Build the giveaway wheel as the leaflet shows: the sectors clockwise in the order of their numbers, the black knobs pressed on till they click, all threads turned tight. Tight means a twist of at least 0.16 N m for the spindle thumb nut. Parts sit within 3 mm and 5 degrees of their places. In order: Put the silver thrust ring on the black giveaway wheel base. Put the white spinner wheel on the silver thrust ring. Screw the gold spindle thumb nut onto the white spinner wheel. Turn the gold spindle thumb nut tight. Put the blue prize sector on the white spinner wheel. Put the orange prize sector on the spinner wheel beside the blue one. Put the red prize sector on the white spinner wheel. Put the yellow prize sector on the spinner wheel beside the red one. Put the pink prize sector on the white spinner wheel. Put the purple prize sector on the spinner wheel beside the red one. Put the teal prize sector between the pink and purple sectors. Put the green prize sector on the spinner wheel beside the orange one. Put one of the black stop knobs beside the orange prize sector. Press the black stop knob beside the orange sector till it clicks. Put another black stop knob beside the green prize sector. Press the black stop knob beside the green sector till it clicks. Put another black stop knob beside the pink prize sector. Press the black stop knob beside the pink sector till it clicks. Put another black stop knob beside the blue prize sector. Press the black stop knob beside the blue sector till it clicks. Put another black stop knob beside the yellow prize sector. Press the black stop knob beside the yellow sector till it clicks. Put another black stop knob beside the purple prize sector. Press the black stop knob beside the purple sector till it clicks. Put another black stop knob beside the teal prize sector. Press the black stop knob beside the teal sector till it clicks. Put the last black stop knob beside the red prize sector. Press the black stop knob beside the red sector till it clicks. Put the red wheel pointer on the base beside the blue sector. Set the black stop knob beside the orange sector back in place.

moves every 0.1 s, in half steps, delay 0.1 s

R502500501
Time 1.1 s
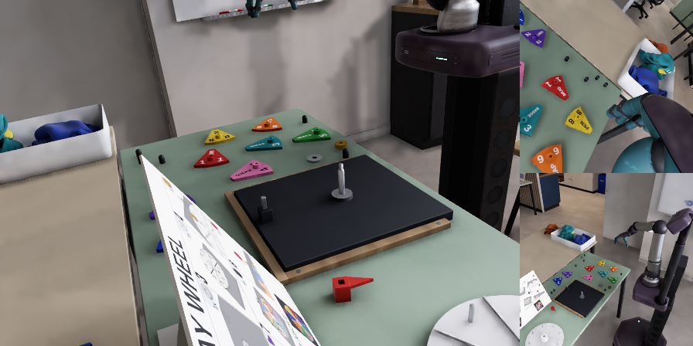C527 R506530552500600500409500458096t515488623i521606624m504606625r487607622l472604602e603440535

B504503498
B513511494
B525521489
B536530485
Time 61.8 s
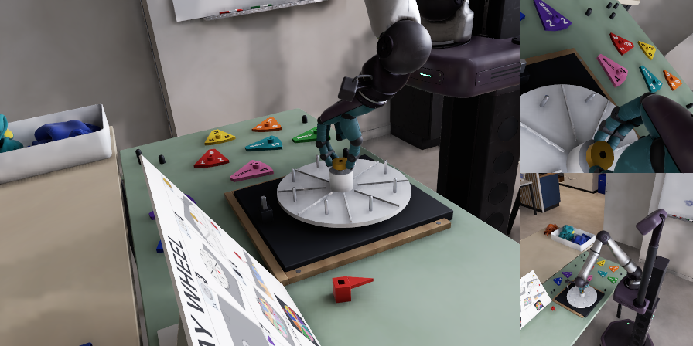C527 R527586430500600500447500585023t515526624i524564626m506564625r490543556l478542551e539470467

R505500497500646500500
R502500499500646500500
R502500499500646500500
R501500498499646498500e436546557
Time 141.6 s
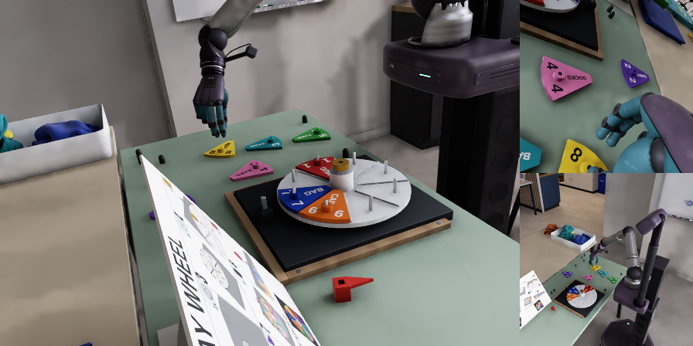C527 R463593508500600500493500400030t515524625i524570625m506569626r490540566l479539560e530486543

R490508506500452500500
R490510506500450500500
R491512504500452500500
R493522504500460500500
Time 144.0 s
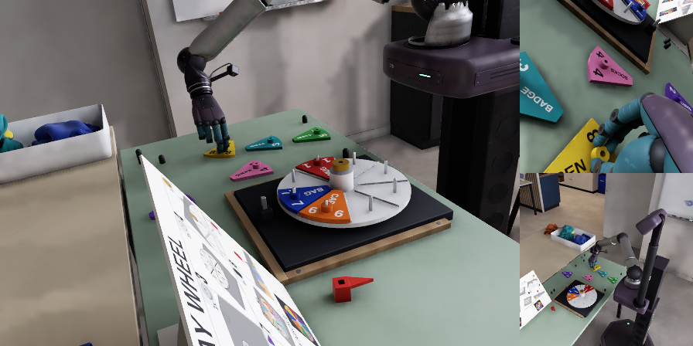C527 R461605509500600500533500406011t516534625i524559625m507560626r490540564l479539557e520503539

R502450499t500512496i499495498m499492496r500500497
R508424488502508501500r500500497l501500498
R522420465500524500500t500513496r500500497l500500498
R537432444500538500500l500500498
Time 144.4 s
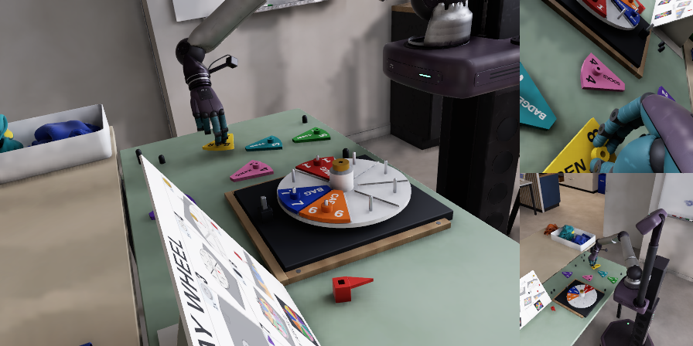C527 R462596507500600500529500404010t516533624i524558625m506560625r491540560l479540554e523495539

R546450432500546500500r500501497l500500498
R549464429500550500500t500514496i499495499l500501498
R550474427500552500500t501515495i499494498m500492496
R549480424500552500500t501516495m500491496r499501499
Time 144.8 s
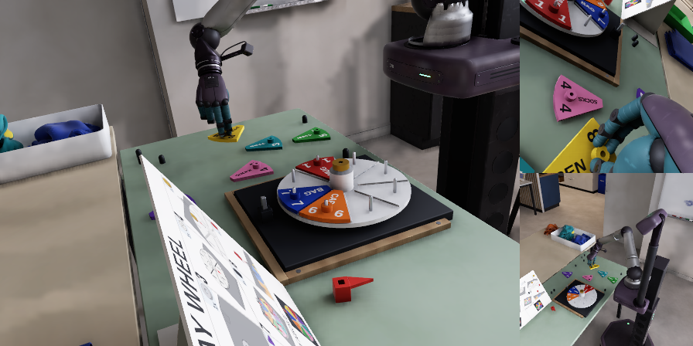C527 R469589496500600500503500400010t516534624i524558625m506560625r491541557l479540552e530481539

R549482424500552500500l500501499
R548484424500552500500r499501499
R550484427500552500500r500501499
R550484427500552500500
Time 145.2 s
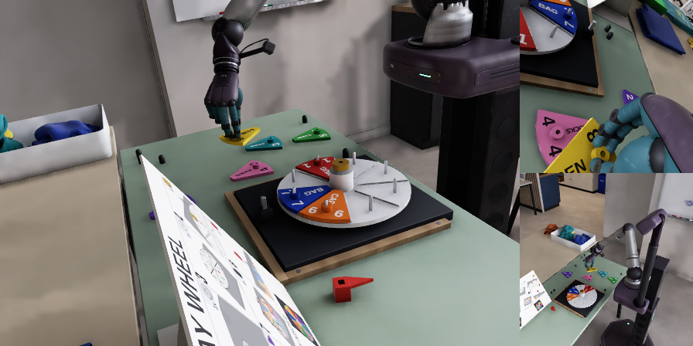C527 R476587484500600500474501404010t516534625i524558625m507560625r490542556l478541551e536472535

R550486427500552500500
R548486426499552502500
R548486424499552502500
R550484427500554500500
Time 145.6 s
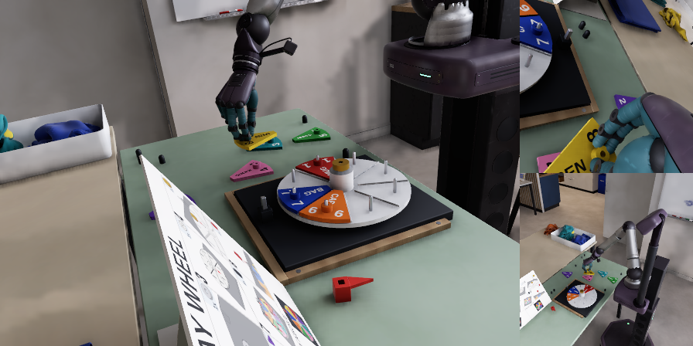C527 R484585472500600500447500415010t516534625i524558625m507560625r490542556l478541551e541465530

R550484427500552500500
R550486427500552500500
R550486427500552500500e505478445
R548486426500552500500e501482438
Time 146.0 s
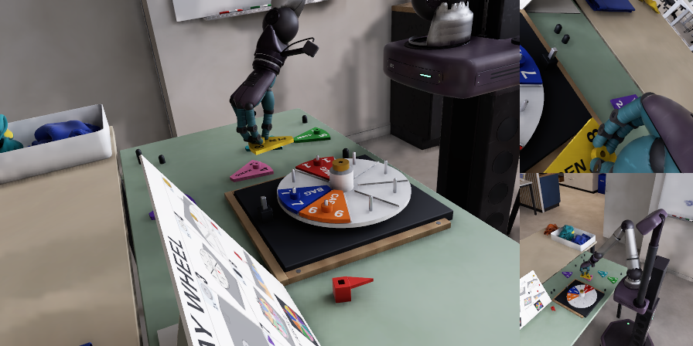C527 R492582460500600500424500435010t516534625i524558625m507560625r490542556l478541551e543460522

R548488426500552500500e498486433
R550492427500552500500
R550498427500552500500
R546508434502548501500
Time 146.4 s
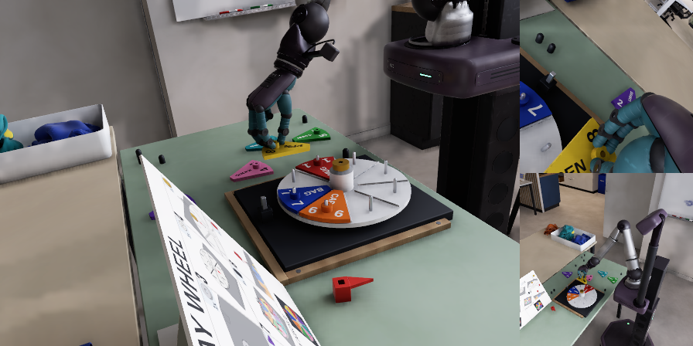C527 R499581448501600500409500460010t516534625i524558625m507560625r490542556l478541551e542458511

R541524443502542501500
R530528459502530501500
R519522476500518500500
hold
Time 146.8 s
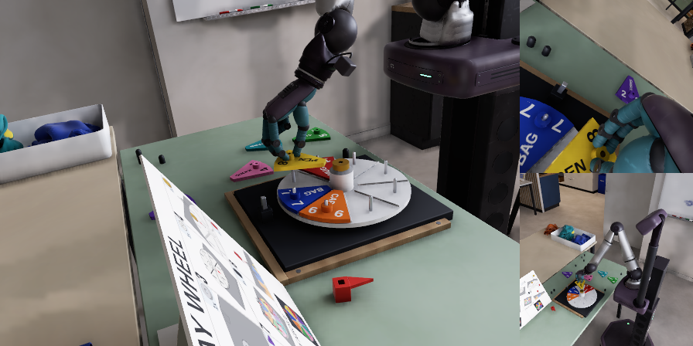C527 R505585440500600500402500478010t516534625i524558625m507560625r490542556l478541551e537462501

hold
hold
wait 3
R499498504
hold
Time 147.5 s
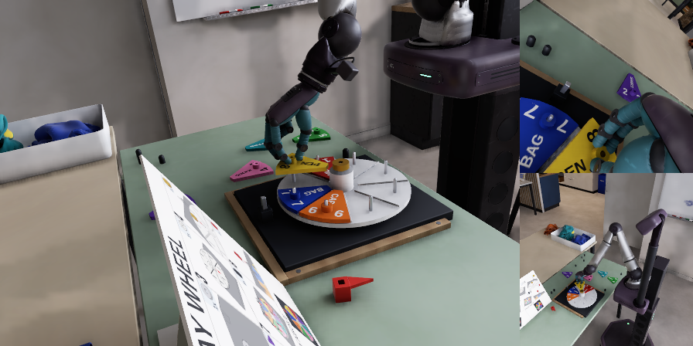C527 R505585439500600500402500479010t516534625i524558625m507560625r490542556l478541551e537462500

hold
hold
R501500502
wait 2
R501500502502502499500
R501502502505504497500
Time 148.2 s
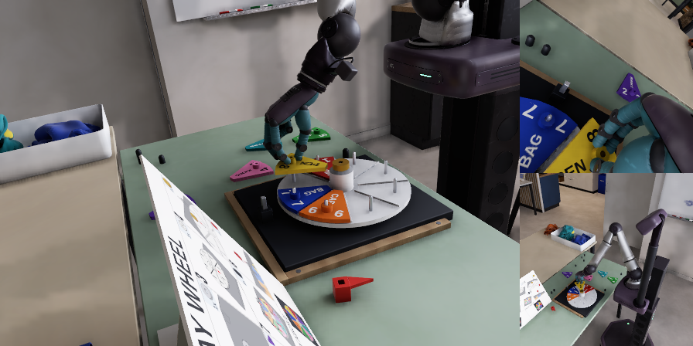C527 R505586440500600500402500479010t516534625i524558625m507560625r490542556l478541551e536462500

R501506502
R502512501
R501528502
R501542502
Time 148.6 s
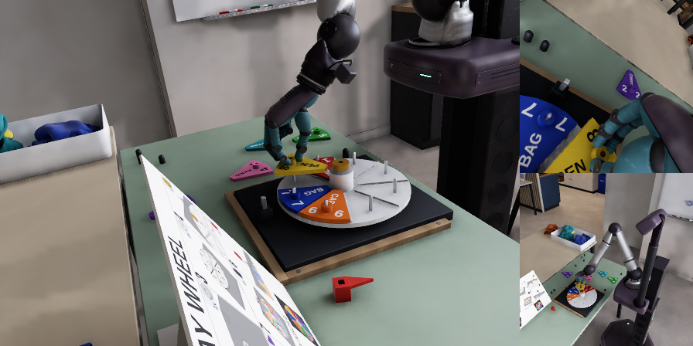C527 R505587440502600502402502481010t516534625i524558625m507560625r490542556l478541551e535464499

R501548502
R501542502e462540493
R502526501
hold
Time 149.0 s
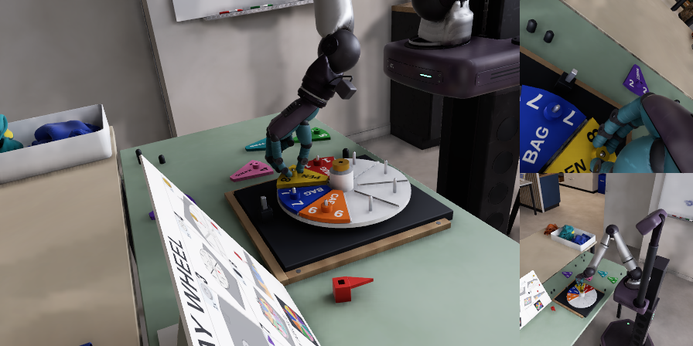C527 R505594440502600502402502481010t516534625i524558625m507560625r490542556l478541551e529470497

hold
R501502502
hold
hold
R501500502t500508497i499497499m500495498
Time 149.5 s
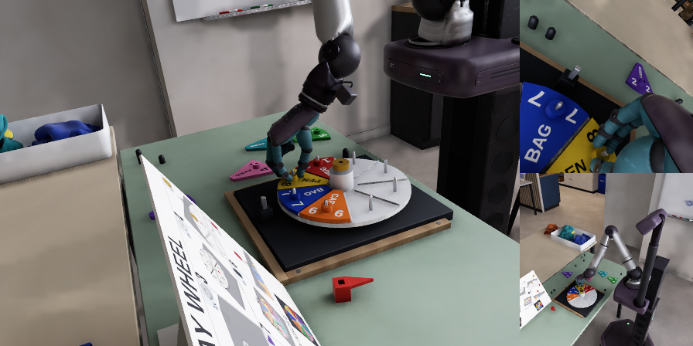C527 R505595440502600502402502481011t516533624i524558625m507560626r490542556l478541551e529470497

Rt499500500i500500501m500499500
R501498502t500498500i500502500m500502500
Rt500496500i500504500m500504500
Rt500491500i500510500m500510500r500499502l500499501
Rt500491500i500509500r500497503l501497503
Rt500492500m500505500r500499506l500498505
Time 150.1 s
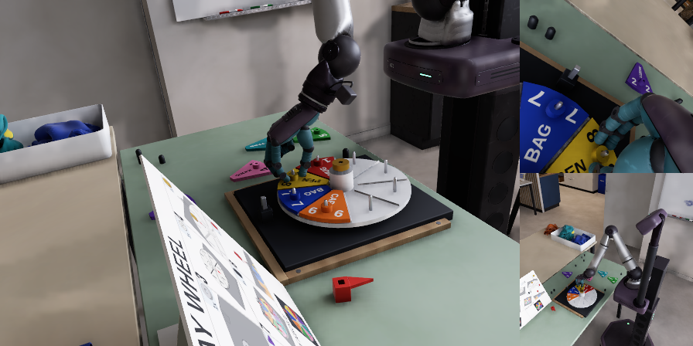C527 R505595440502600502402502481028t515525625i524567625m507569626r490541558l479540552e529470497

Rt500498500r500500504
Rt500501499r500499503l500500502
Rt500502500m500499500r500500502l501500502
Rr500500502
Rr500500502l500500502
R501480502r500500502l500500502
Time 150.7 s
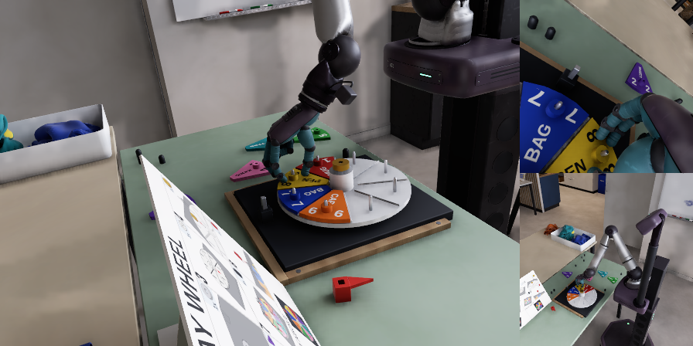C527 R505595440502600502402502481030t516524624i524569625m507569626r490540564l479539557e529470497

R501450502
R490436520500490500500r500501501
R475452551500474500500
R460480582498460499500e531476590
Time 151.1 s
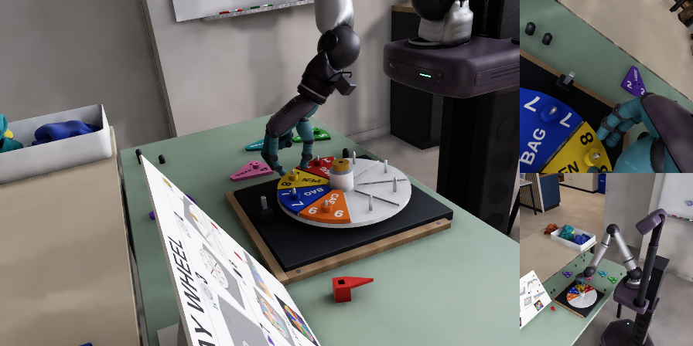C527 R504588441502600502402502479030t516524625i524569625m507569626r490540566l479539559e536463501

R450504602498452501500e514498610
R449516608498450501500e505516620
R450522611498448501500e502528623
R450526609498448501500e502538625
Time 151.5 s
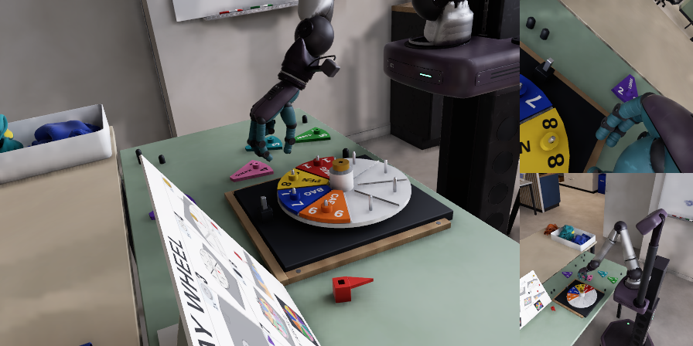C527 R496588456501600502411501454030t516524625i524569625m507569626r490541566l479539559e537464519

R450528611498448501500e502548623
R455538601498452499500
R460546589498458499500
R472544563498470499500
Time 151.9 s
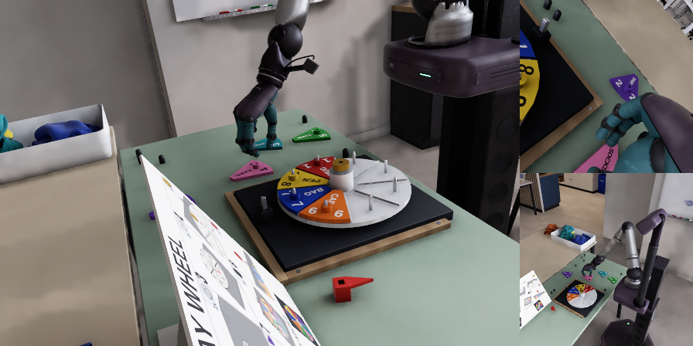C527 R488594473500600501428501431030t516524625i524569625m507569626r490541566l479539559e537472537

R483530537
hold
hold
hold
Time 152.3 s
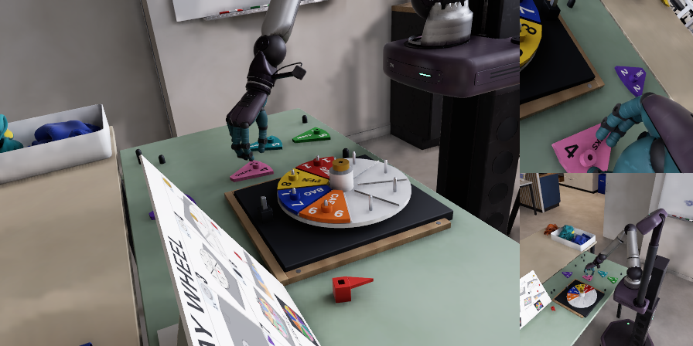C527 R484599479500600500435500424030t516524625i524569625m507569626r490541566l479539559e536477542

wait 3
R502498499
R503498497
hold
R502498499
hold
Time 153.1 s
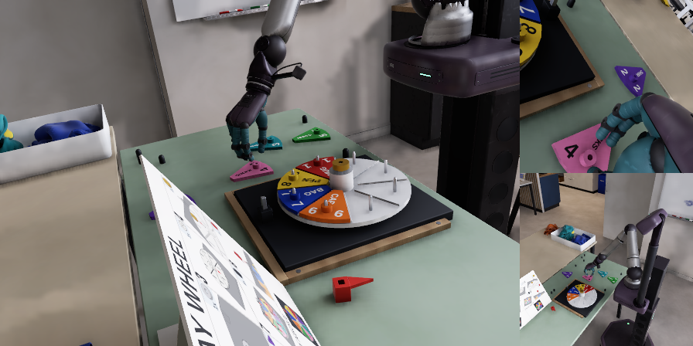C527 R484598479500600500435500424030t516524625i524569625m507569626r490541566l479539559e536477542

hold
R502524501t499506500i500496500m500494500
R502546499
R504546499t500506500i500496501m500494500
Rt500505500i500496501m500494500
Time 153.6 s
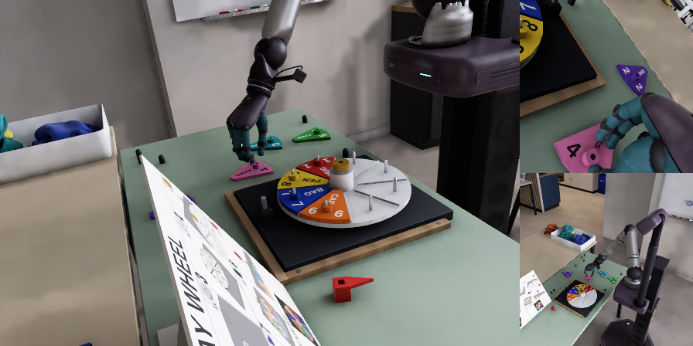C527 R485603479500600500435500424021t515529625i524565625m507564626r490541566l479539559e533482544

Rt500504500i500495500m500494500
Rt500505500i500492500m500494500
R502500499t500500499i500493499m500499499
Rt500503499i500498499m500497499
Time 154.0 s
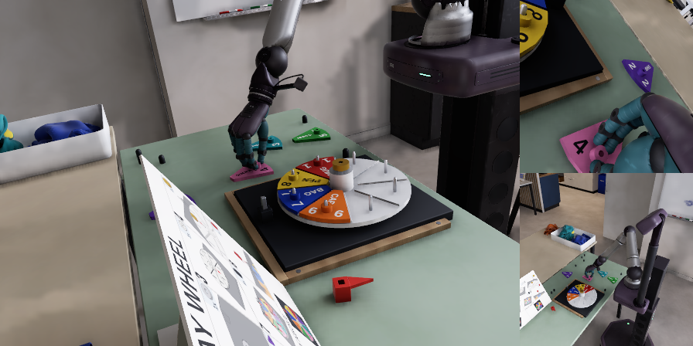C527 R485605479500600500435500424012t515532625i524560626m507559627r490541566l479539559e532483544

Rt501509497i499497498m499495497
Rt501515496i499496498m499493497r500500497l501500497
hold
Rm500494498r500500497
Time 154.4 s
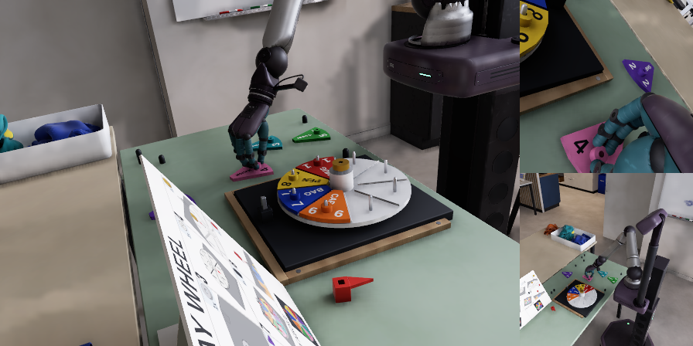C527 R485605478500600500435500424010t515533624i524559625m506558625r490541564l479539558e532483544

R502482501t501512497i499495499r500500497l501500497
R502454501
R508420494499502502500i498494498r500500497
R519396483499508502500m499493497r499500497l500500498
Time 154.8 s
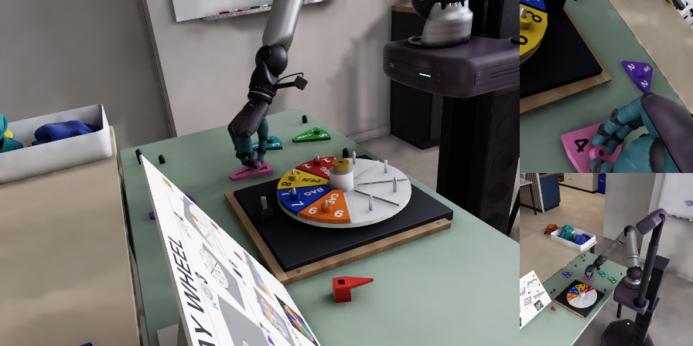C527 R485601479500600500435500424010t516534624i524559626m506559626r491540561l480539554e535478542

R542394462500518500500
R565412439500530500500
R586434418500538500500t500511496r500501498l500501499e550418412
R598452409500544500500t500513496i499493498m500493497e541432406
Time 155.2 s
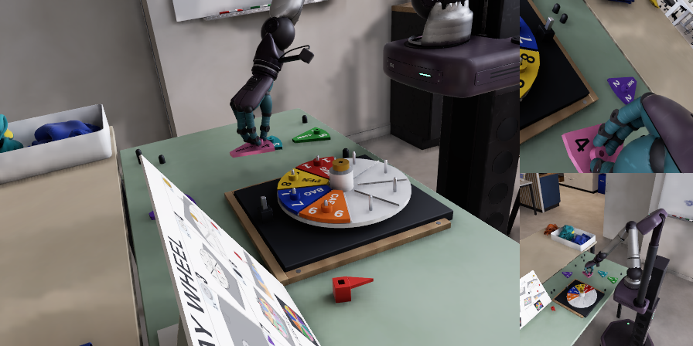C527 R491585472500600500427500432010t515534625i523559626m506558626r490540558l479539553e545462532

R603464407500546500500t500515495m500492496l500501499e535442398
R605470407500548500500t500516495i499492497m500491496r500501499l500501499e529452392
R606474405500548500500e523462388
R608476406500548500500r500502499l500501499e517472390
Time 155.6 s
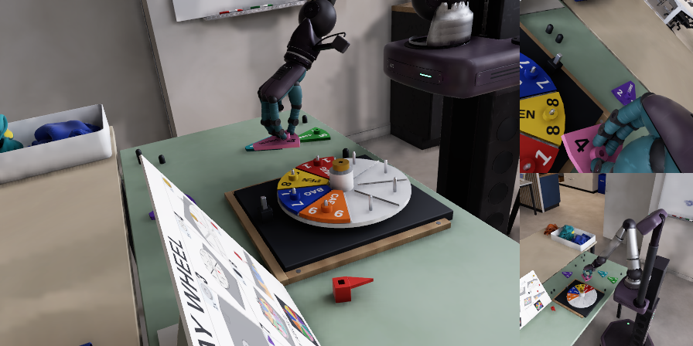C527 R508579457500600499412499453009t515534624i524559625m506558626r490541557l478541551e550453515

R608480406501548498500e507486394
R607482408501550498500e497498395
R607486408502550499500e485512392
R610490406502548499500e476526385
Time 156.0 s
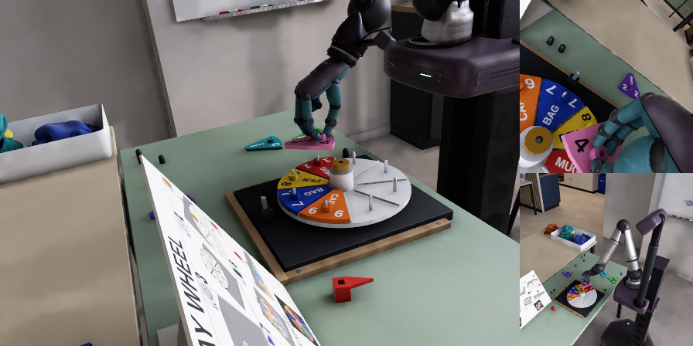C527 R524576441500600499402499479009t515534624i524558625m506558626r490543556l478541550e550452498

R610502406501548498500
R607516408501548498500
R596536419501542498500
R571556439502532501500
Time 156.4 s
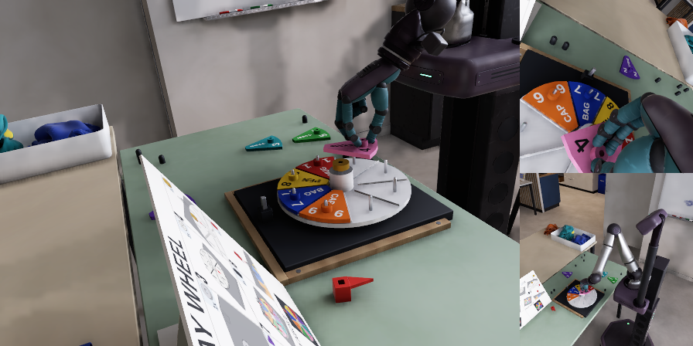C527 R541577426500600499400500506009t515534624i524558625m506558626r490543556l478541550e545460477

R545558465502520501500
R523540486
R509518496t500511496i499495498m500494497
hold
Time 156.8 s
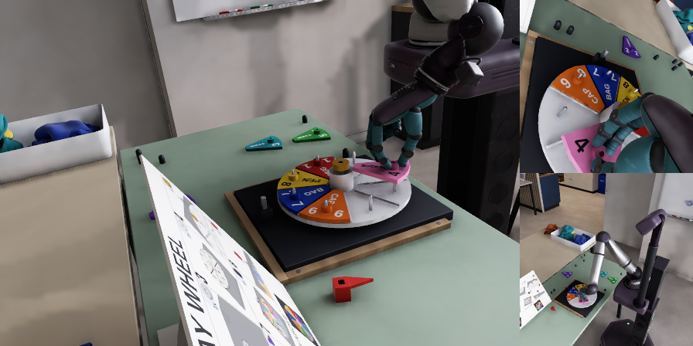C527 R549585420500600501402500518009t515534624i524558625m506558626r490543556l478541550e543468465

hold
hold
hold
hold
hold
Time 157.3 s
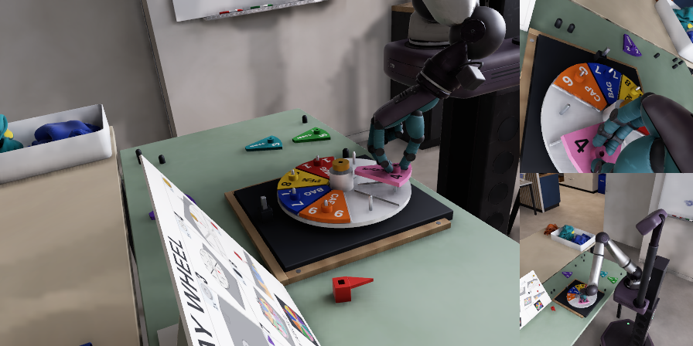C527 R549585419500600501402500518010t515534624i524559625m506558626r490543556l478541550e543468464

R501498504
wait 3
R501498502500498500500
R504500501505494504500
R504500501509490507500
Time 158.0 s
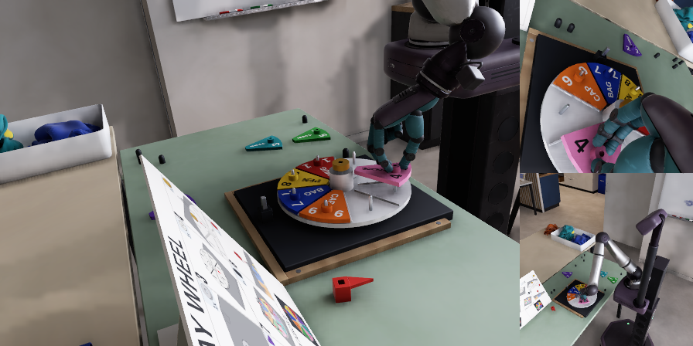C527 R549585420500600501401500517010t515534624i524559625m506558626r490543556l478541550e543468464

R504506499509490507500
R502510501
R501512502
R501512502
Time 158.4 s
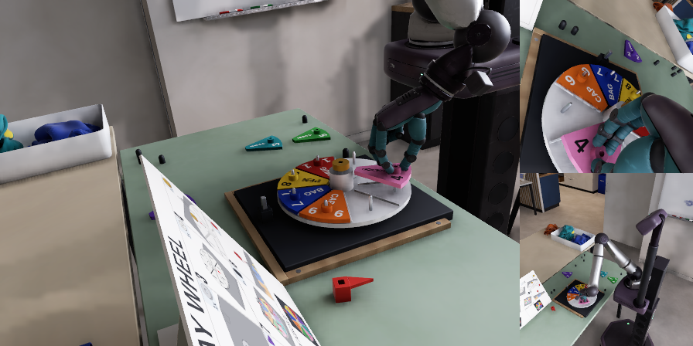C527 R549587420497600505401496512010t515534624i524559625m506558626r490543556l478541550e544469461

R501512502
R501514502
R501514502
R501514502
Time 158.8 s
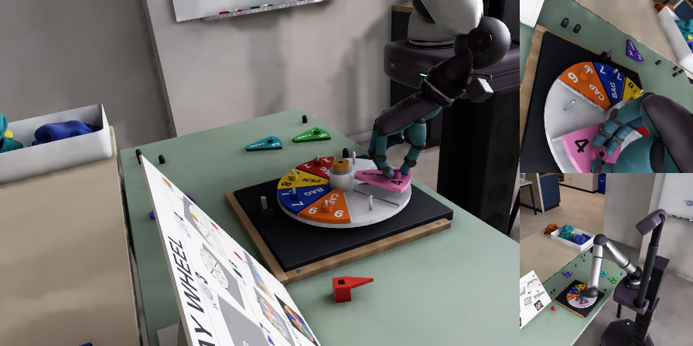C527 R549589420497600505401496512010t515534624i524559625m506558626r490543556l478541550e543471460

R501514502
R501514502
R501514502
R501514502
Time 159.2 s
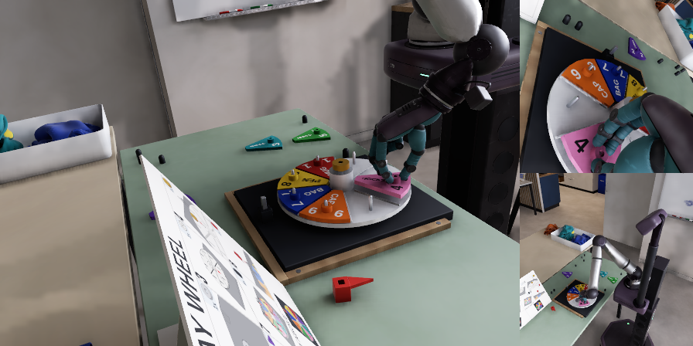C527 R549591420497600505401496512010t515534624i524559625m506558626r490543556l478541550e543473458

R501514502
R501512502
R501508502t501511497i498494498m500493497
hold
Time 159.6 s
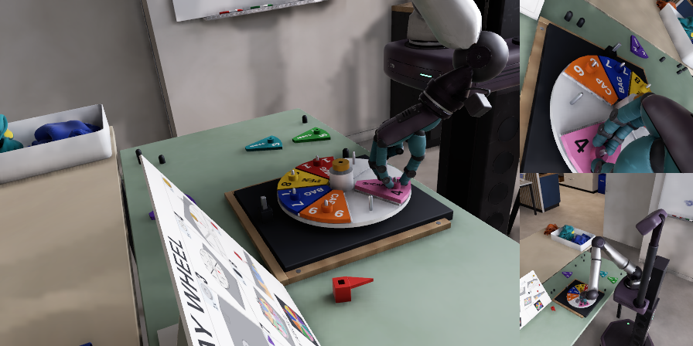C527 R549594420497600505401496512010t515534624i524559625m506558626r490543556l478541550e542475457

hold
hold
Rt501509498i499496499m500495498
Rt500503499i500499499m500498499
Rt500499500i500501500m500501500
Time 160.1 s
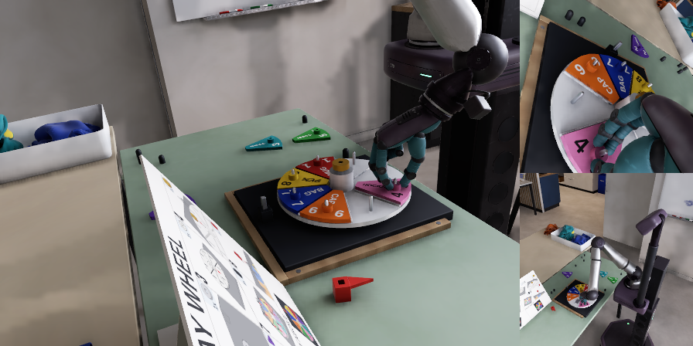C527 R550594420497600505401496512011t515533624i524559625m507558626r490543556l478541550e542475457

Rt500497500i500503500m500503500
Rt500495500i500505500m500505500
Rt500491500i500510500m500512499r500498504l501498502
Rt500494500i500507500m500509499r500499504l500498505
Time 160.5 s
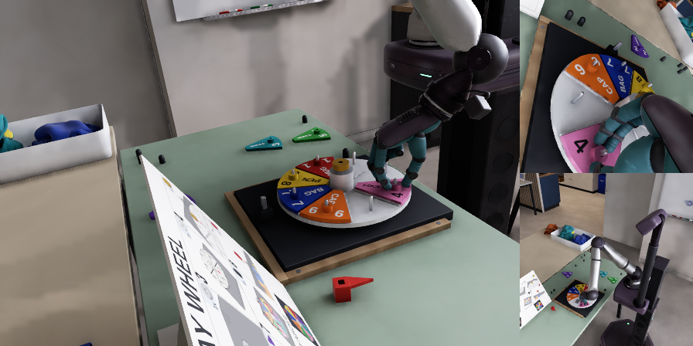C527 R550594420497600505401496512023t515527624i524565625m507565626r490542557l478541551e542475457

R499498502t500497500r500498507l500499504
Rm499500500l500499506
Rr500500503
Rm500499500r500500502l501500504
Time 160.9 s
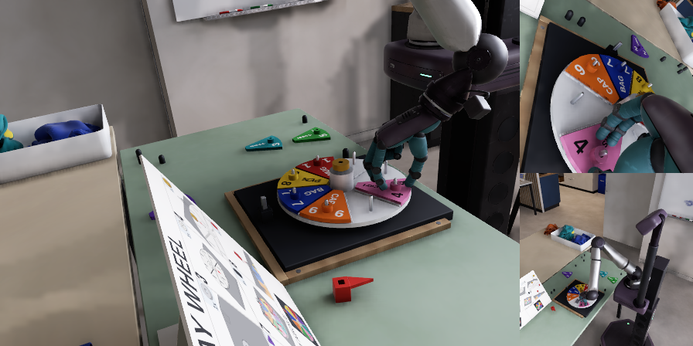C527 R549594420497600505401496512030t515524624i524569625m506569625r490540563l478539558e542475457

R501498502r500500502
R501492502
R501466502r500500501
R497434503500498500500
R477412508500492500500
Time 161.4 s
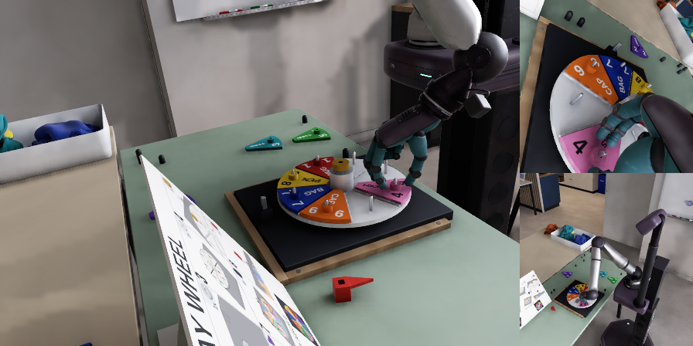C527 R549592420497600505401496512030t515524624i524569625m506569625r490540565l479539560e543471459

R451410517500484500500e513428599
R414434525498474499500
R382464533499466498500
R365490536499460498500
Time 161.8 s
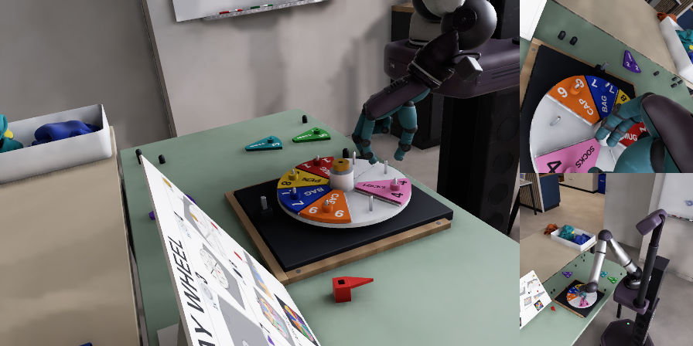C527 R541579422497600504400497503030t515524624i524569625m507569625r490540565l479539560e544461476

R357504541498458499500
R357512541498456499500
R357516541498458499500
R357518541498458499500e465518579
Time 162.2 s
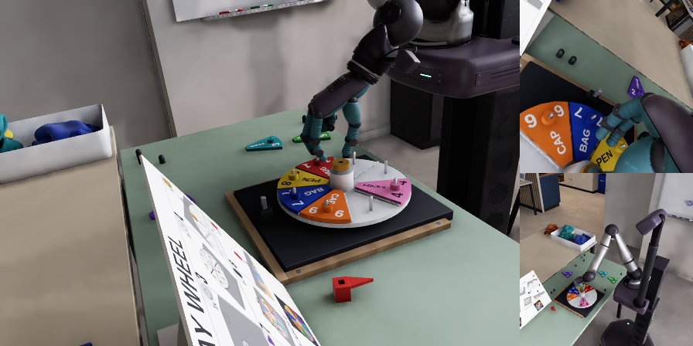C527 R518580427497600503402498480030t515524624i524569625m507569625r490540566l479539560e540460491

R357520541498458499500
R355520542496456499500
R355522542496456499500
R356522540498456499500
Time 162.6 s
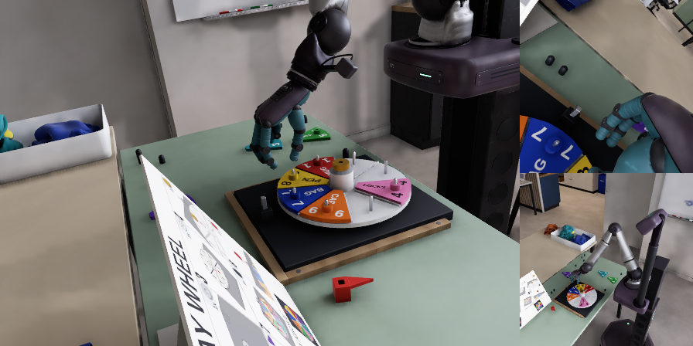C527 R494583433498600502410499457030t515524624i524569625m507569625r490540566l479539560e535464501

R364526538499458498500
R389524531499466498500e499508416
R413510519498476501500e513500387
R436500513497482503500e515504396
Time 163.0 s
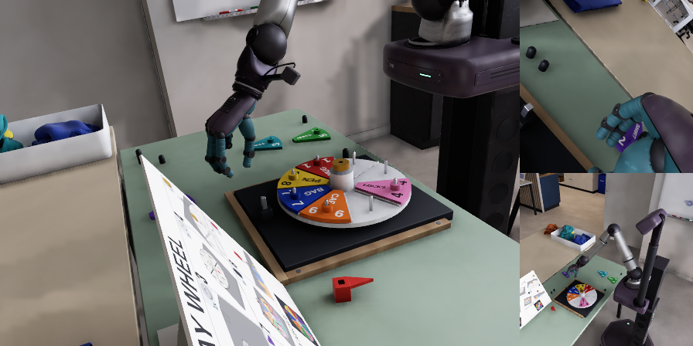C527 R474588439500600501421501439030t515524624i524569625m507569625r490540566l479539560e533466492

R445496511497486503500
R451502513499486502500
R450508515500486500500
R428520519500478500500
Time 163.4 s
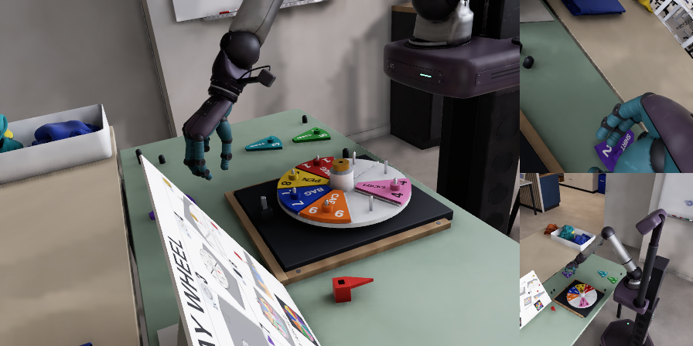C527 R465588440499600500427499432030t515524624i524569625m507569625r490540566l479539560e534468482

R404532525501472498500
R401548528501470498500
R416556526501474498500
R447544518
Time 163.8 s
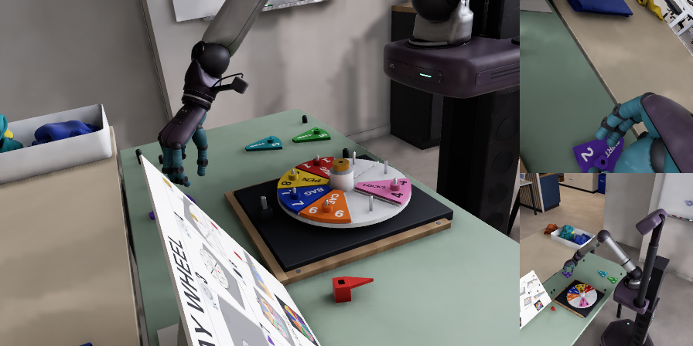C527 R450594443500600500438500422030t515524624i524569625m507569625r490540566l479539560e524481480

R474524511499492502500
hold
hold
hold
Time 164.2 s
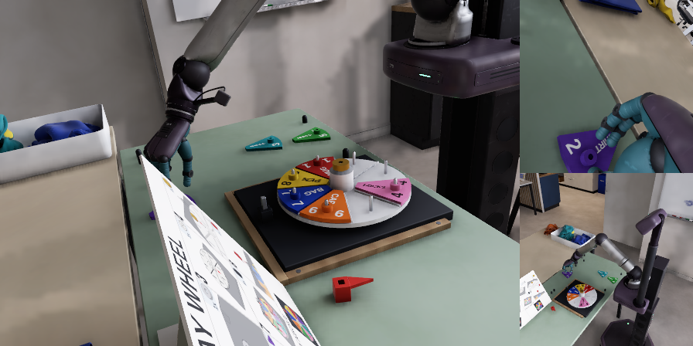C527 R445598445500600500442500419030t515524624i524569625m507569625r490540566l479539560e521485481

R500526500t500505500i500496500m500496500
R500548500
R500548500t500505500i500496500m500496500
Rt500505500i500496500m500495500
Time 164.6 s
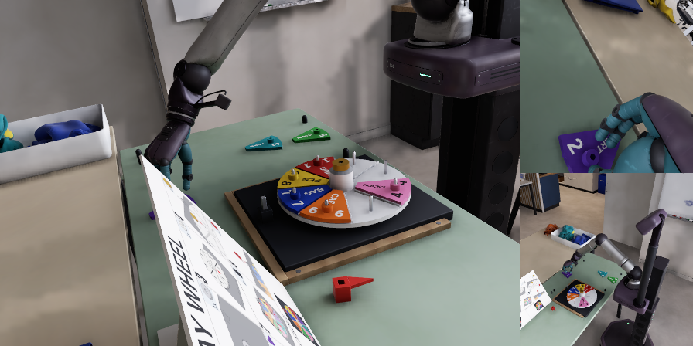C527 R445603445500600500442500419022t515528624i524566625m506566625r490540566l479539560e519489482

R502508501t500504500i500496500
Rt500504500i500496500m500495500
Rt500505500i500495500m500495500
Rt500501500i500495500m499500500
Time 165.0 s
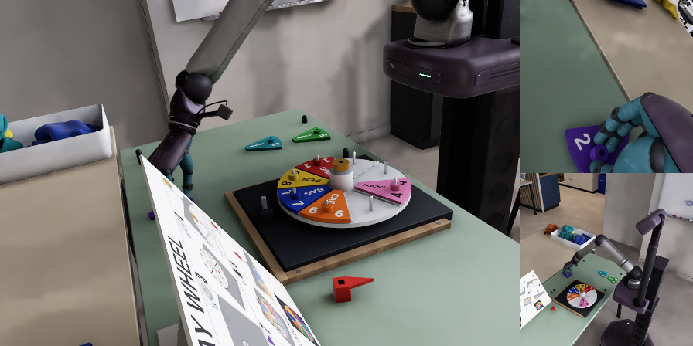C527 R445605445500600500442500419014t515532625i524561625m507561625r490540566l479539560e518490482

Rt500502500i500499500m500499500
Rt501508497i499498498m500497498r500500499l500500499
Rt501513496i499496498m500494498r500500497l500500497
Rt501510497m500495498
R502482501t501510497i499495499r500500497l501500497
